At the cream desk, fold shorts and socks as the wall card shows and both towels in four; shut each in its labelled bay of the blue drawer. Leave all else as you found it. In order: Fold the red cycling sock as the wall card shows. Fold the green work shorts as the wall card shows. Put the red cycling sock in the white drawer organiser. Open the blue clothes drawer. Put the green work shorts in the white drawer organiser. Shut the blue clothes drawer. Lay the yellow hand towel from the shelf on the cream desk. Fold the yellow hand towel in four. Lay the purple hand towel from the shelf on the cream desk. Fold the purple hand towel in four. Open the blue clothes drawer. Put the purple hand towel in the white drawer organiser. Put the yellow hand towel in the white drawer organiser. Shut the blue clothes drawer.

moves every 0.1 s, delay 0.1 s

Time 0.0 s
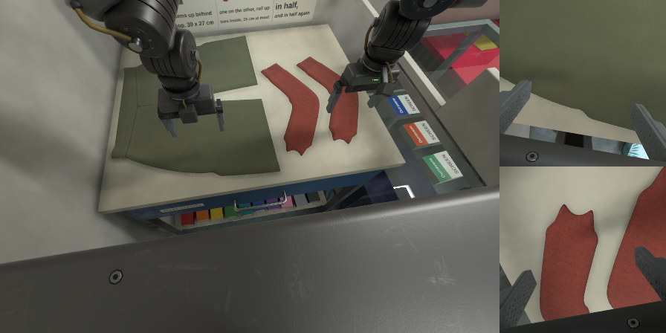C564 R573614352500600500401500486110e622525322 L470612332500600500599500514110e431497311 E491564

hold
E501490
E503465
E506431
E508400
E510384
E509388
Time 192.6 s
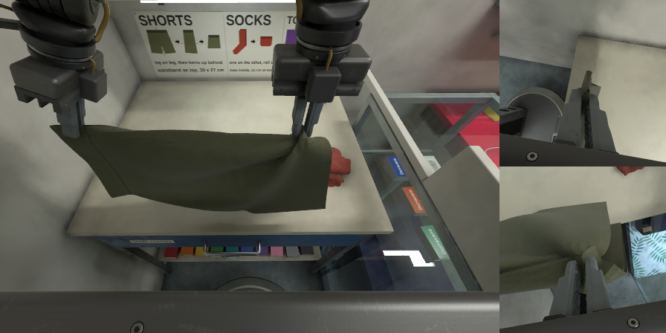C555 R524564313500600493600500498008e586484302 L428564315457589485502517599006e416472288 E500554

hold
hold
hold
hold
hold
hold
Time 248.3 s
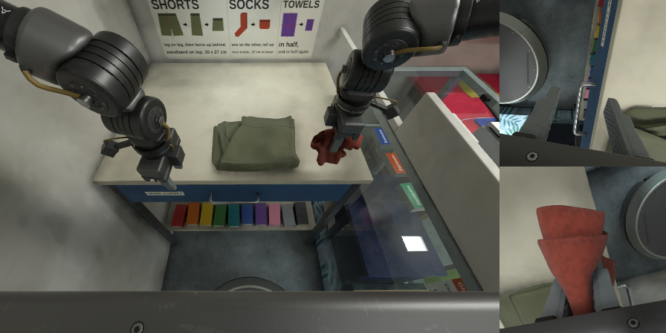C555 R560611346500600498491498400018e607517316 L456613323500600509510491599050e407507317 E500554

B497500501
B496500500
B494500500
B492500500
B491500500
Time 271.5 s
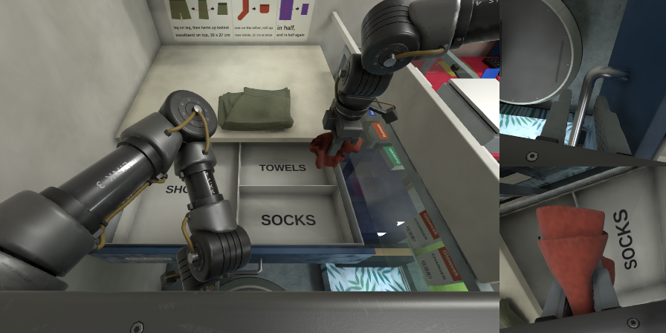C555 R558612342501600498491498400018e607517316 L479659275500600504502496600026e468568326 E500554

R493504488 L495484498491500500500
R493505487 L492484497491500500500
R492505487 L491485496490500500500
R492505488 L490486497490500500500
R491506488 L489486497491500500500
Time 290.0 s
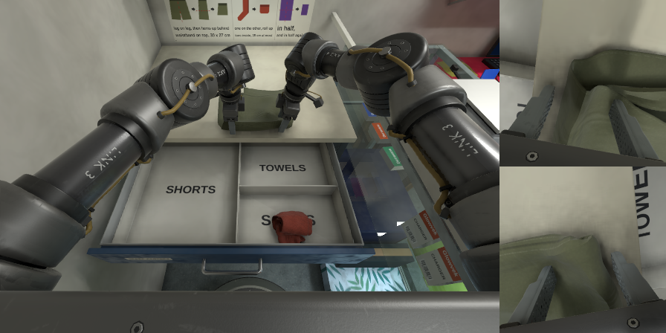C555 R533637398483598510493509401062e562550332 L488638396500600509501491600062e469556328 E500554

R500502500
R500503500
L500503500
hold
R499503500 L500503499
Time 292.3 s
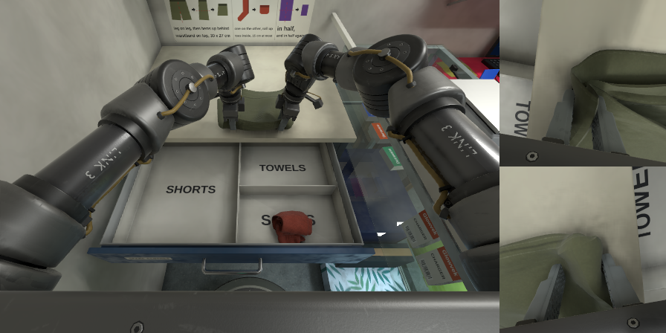C554 R533638398483598510492509401025e562551332 L488638397500600510500490600016e469556328 E500554

R499504499499500500490 L499504498499501500492
R500504500499500500490 L500505499499501500493
R500504500499500500490 L500505499499500500494
R499505500499500500490 L500506498498500500495
R500505500499500500490 L500506498498500500495
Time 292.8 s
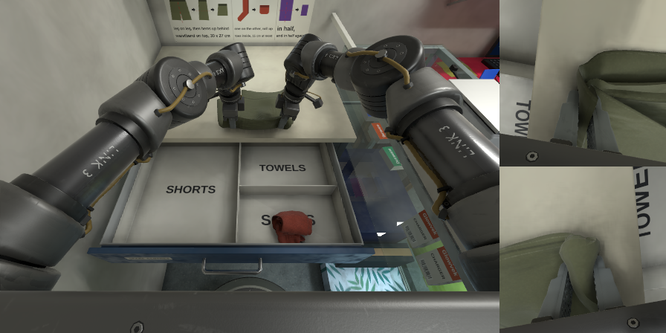C554 R533638398483598510492509401017e562551332 L488637397501599510501490599009e469556328 E500554

R500505500499500500492 L500506498499500500495
R500505500499500500492
R500505499499500499494 L499506498
R500505499499500499494
R500505499499500500494 L499505498498500501500
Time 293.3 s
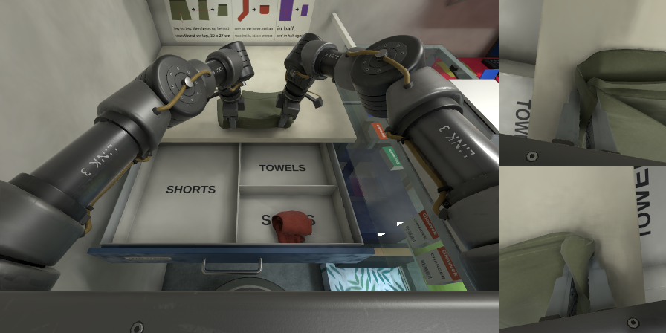C554 R533637398483598510492509401012e562551332 L488636397501599510501490599008e468555328 E500554

R500505499499500500494
R500505499499500500494
hold
R500504499 L499505499
L500504499
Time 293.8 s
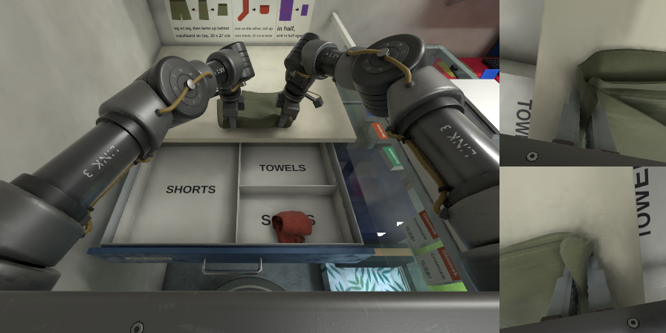C554 R533637398483598510492509401011e562551332 L488636397500600509501491600008e469555328 E500554

hold
hold
L499505499
hold
L499504499
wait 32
R498493498500499498500 L498494498500500501500
R497482496501498497500 L496483498
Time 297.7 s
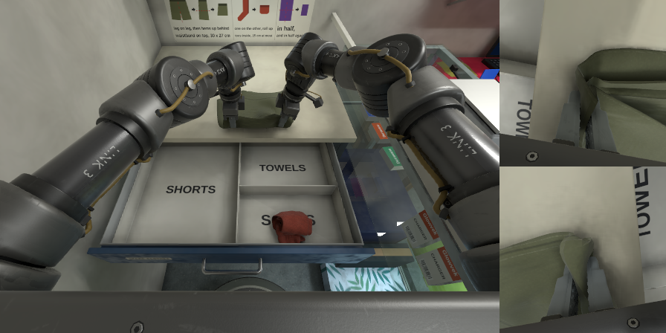C555 R532637398483598510493509401010e562550332 L488636396500600509501491600007e469554328 E500554

R496473494501497496500 L495474498501500502500
R496469494502497496500 L495470497502500502500
R495468494502497496500 L496470496502500502500
R494470495501497496500 L494471497501500502500
R492471495500498499500 L492473497500500502500
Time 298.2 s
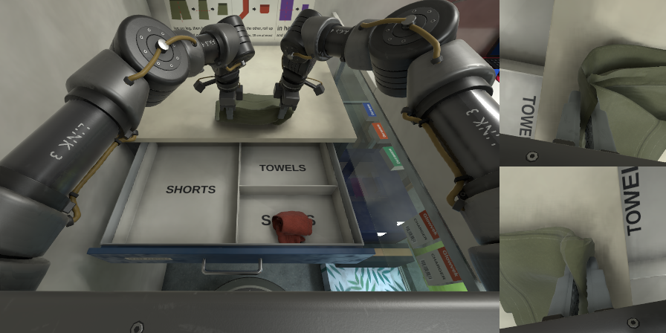C555 R530622395490599512498512401010e563538331 L486622395497599512501488599007e463541329 E500554

R490473495500499501500 L490473497500500503500
R489474495500499503500 L489474496500499503500
R488474495500499503500 L488474495500499503500
R487474496500500503500 L486475495500500503500
R485475496500500503500 L485475495500500503500
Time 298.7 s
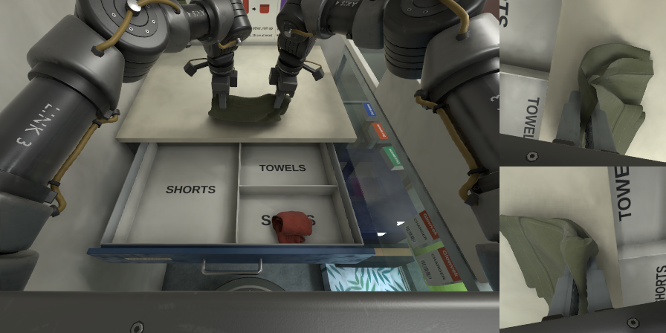C555 R524608393486598512499512401010e563529329 L479608393492599512501488599007e458529328 E500554

R483477495500499504500 L484476495500500503500
R483477494500499504500 L483477494500499503500
R483478494500500503500 L482478494500499503500
R483478494500500503500 L482479493500500504500
R481480493500500503500 L481481493500500504500
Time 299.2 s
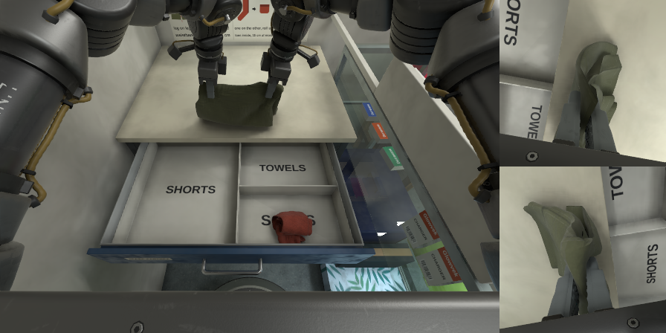C555 R516598390481597512499512401010e561523328 L472598390487598512501488599007e453519327 E500554

R481482492500499503500 L481482492499500503500
R481484492499499503500 L481484492499499503500
R480485492499499504500 L480485491499500503500
R479486491499500504500e495490496 L480486491499500504500
R479486491499500504500e494491496 L479486491499500504500
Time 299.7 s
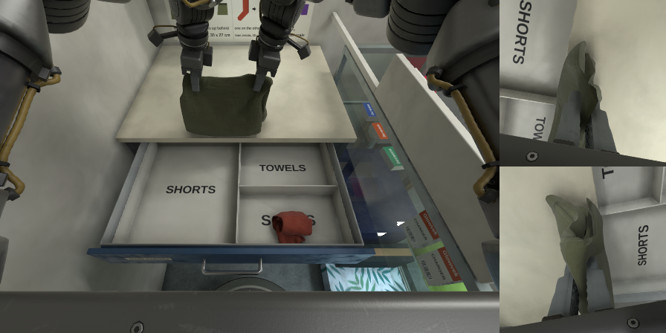C555 R506591387475596511499511401010e558519326 L462590387482598511501490599007e446512325 E500554

R480486490499500503500 L480487491499499503500
R480487491499500503500 L479487491499499503500
R479486491499499504500 L478487491499500503500
R480487492 L480488492499500504500
R487491494500500502500 L487491494
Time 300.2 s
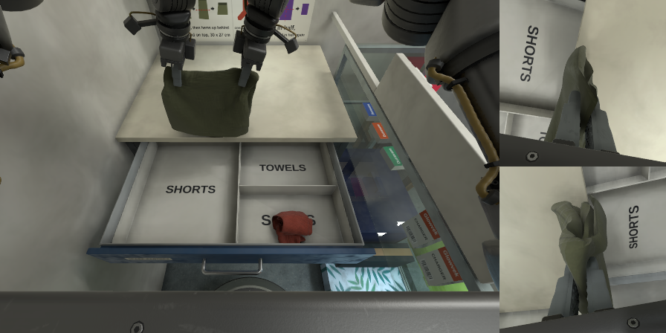C555 R495583382470595509500509400010e554516324 L451583382476597509501491600007e440505322 E500554

R495496497500500501500
hold
hold
hold
hold
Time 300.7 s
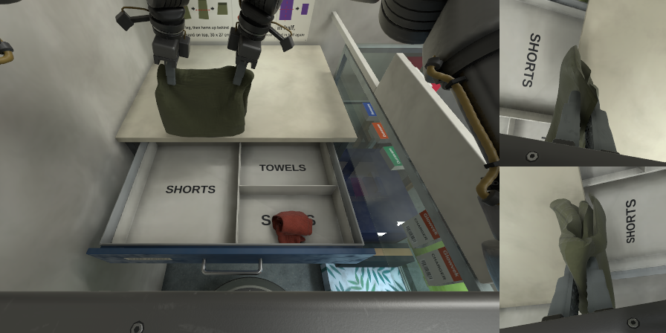C555 R494583382470595509499509400010e553516324 L451583382476597508501492600007e439505321 E500554

hold
L500500500
R501499500
hold
hold
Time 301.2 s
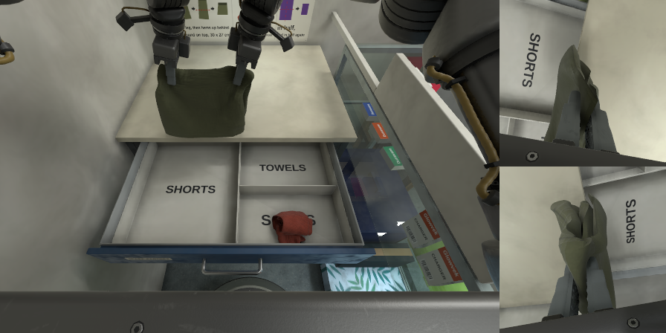C555 R495583382470595509499509400010e553516324 L451583382476597509501491600007e439505322 E500554

hold
hold
hold
hold
hold
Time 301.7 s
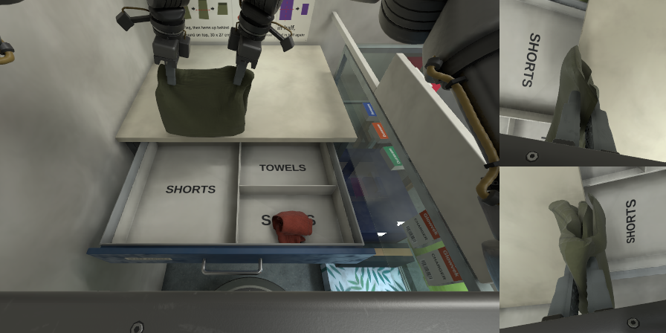C555 R495583382470595509499509400010e554516324 L451583382476597509501491600007e439505322 E500554

hold
hold
hold
hold
hold
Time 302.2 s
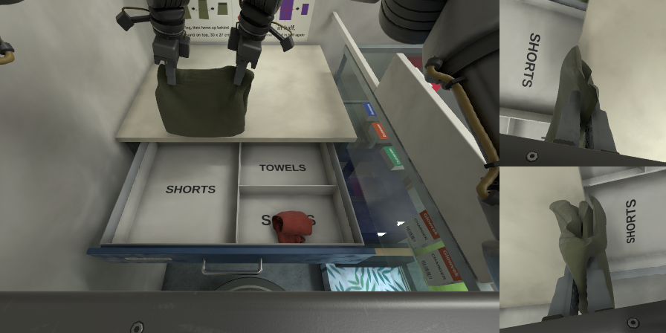C555 R495583382470595509499509400010e554516324 L451583382476597509501491600007e439505322 E500554

hold
hold
hold
hold
R495499494501500501500 L494500494501500501500
R489499489501500502500 L488500489e481490494
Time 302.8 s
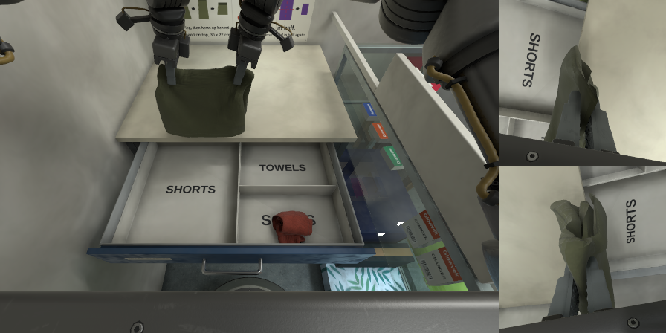C555 R494583381470595509499509400010e554516324 L450583381475597509501491600007e438504321 E500554

R485499485501500502500 L484500486502500501500e477488493
R484498485501500502500 L483500485501500502500
R485498486501500502500 L484500486501500502500
R486499487501500502500 L485500486501500502500
R486500486501500502500 L485501486501500502500
